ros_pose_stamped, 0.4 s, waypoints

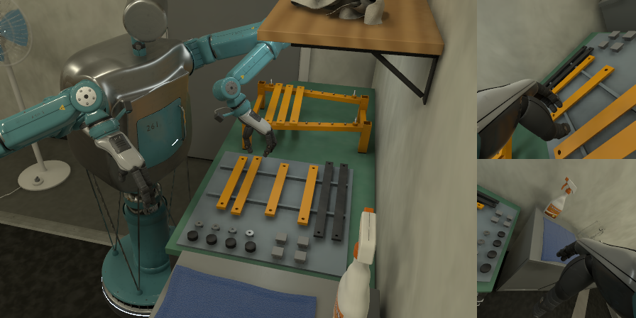R 400 -340 262, 0 0 -100, 98 -21 0, 96, tips 15 -12 123, 21 106 124, 4 106 125. L 435 132 120, 0 0 -100, -94 -35 0, 34, tips 15 -22 124, 24 -71 126, 6 -71 125. Base. Camera 1017 -815 852, -47 68 -57, 82 57 -1
right_pose: {position: {x: 0.4005, y: -0.3397, z: 0.2620}, orientation: {x: 0.777, y: 0.630, z: 0.000, w: 0.000}}
right_gripper: {position: 0.0960}
right_thumb: {thumb_x: 0.0150, thumb_y: -0.0120, thumb_z: 0.1231}
right_index: {index_x: 0.0212, index_y: 0.1057, index_z: 0.1242}
right_middle: {middle_x: 0.0041, middle_y: 0.1063, middle_z: 0.1253}
left_pose: {position: {x: 0.4346, y: 0.1320, z: 0.1205}, orientation: {x: -0.821, y: 0.571, z: 0.001, w: 0.001}}
left_gripper: {position: 0.0344}
left_thumb: {thumb_x: 0.0153, thumb_y: -0.0218, thumb_z: 0.1240}
left_index: {index_x: 0.0236, index_y: -0.0712, index_z: 0.1257}
left_middle: {middle_x: 0.0059, middle_y: -0.0712, middle_z: 0.1251}
base: {forward: 0.0000, left: 0.0000, turn_left: 0.000}

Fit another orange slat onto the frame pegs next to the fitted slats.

right_pose: {position: {x: 0.4006, y: -0.3399, z: 0.2627}, orientation: {x: 0.777, y: 0.630, z: 0.001, w: 0.000}}
right_index: {index_x: 0.0212, index_y: 0.1056, index_z: 0.1243}
left_pose: {position: {x: 0.4326, y: 0.0792, z: 0.0758}, orientation: {x: -0.818, y: 0.575, z: -0.001, w: 0.000}}
left_gripper: {position: 0.0343}
left_thumb: {thumb_x: 0.0152, thumb_y: -0.0218, thumb_z: 0.1240}
left_index: {index_x: 0.0235, index_y: -0.0712, index_z: 0.1257}
left_middle: {middle_x: 0.0059, middle_y: -0.0704, middle_z: 0.1250}
base: {forward: 0.0001, left: -0.0001, turn_left: 0.000}
